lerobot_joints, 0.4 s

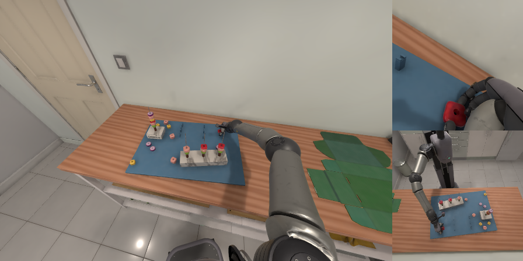R joints 88 41 53 51 104 18 -132, 677 -307 9, 17 33 -93, 89 -45 0, 15, tips 14 19 90, 14 56 90, 6 37 60, -8 34 53. Torso joints 820. Base. Camera 130 -21 635, 68 -16 -72, -23 -97 0
{"j1.pos": 87.6, "j2.pos": 40.9, "j3.pos": 53.3, "j4.pos": 51.5, "j5.pos": 103.7, "j6.pos": 18.0, "j7.pos": -132.1, "grip.pos": 19, "thumb_x.pos": 13.8, "thumb_y.pos": 19.1, "thumb_z.pos": 90.3, "index_x.pos": 14.4, "index_y.pos": 56.5, "index_z.pos": 90.4, "middle_x.pos": 5.6, "middle_y.pos": 36.9, "middle_z.pos": 59.7, "ring_x.pos": -8.2, "ring_y.pos": 34.1, "ring_z.pos": 52.6, "t1.pos": 820.3, "forward.pos": 0.0, "left.pos": 0.0, "turn_left.pos": 0.0}

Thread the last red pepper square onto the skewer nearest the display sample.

{"j1.pos": 98.3, "j2.pos": 44.9, "j3.pos": 48.6, "j4.pos": 63.4, "j5.pos": 97.8, "j6.pos": 21.6, "j7.pos": -125.0, "grip.pos": 1, "thumb_x.pos": 13.8, "thumb_y.pos": 22.6, "thumb_z.pos": 89.3, "index_x.pos": 14.4, "index_y.pos": 52.5, "index_z.pos": 90.0, "middle_x.pos": 5.6, "middle_y.pos": 36.9, "middle_z.pos": 55.5, "ring_x.pos": -8.2, "ring_y.pos": 34.1, "ring_z.pos": 49.6, "t1.pos": 820.3, "forward.pos": 0.0, "left.pos": 0.0, "turn_left.pos": 0.0}
